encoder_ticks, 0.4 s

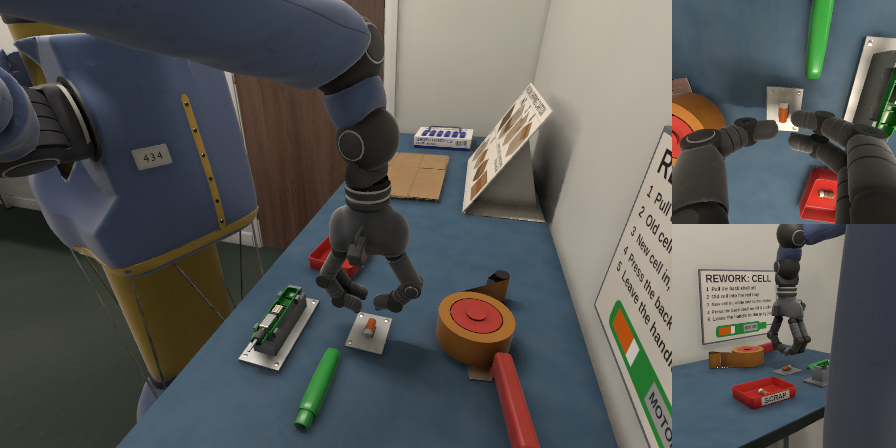R joints 118 18 -111 115 -68 19 -17, 645 25 60, 0 1 -100, -92 -38 -1, 13, tips 0 -18 159, 15 17 160, -15 16 160. Torso joints 504. Camera 907 -317 444, -60 64 -48, 74 67 -5
3390,2258,783,3355,1275,2261,1852,13,0,-18,159,15,17,160,-15,16,160,504

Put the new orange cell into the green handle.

3370,2257,774,3356,1282,2235,1851,13,0,-18,159,15,16,160,-15,16,159,504
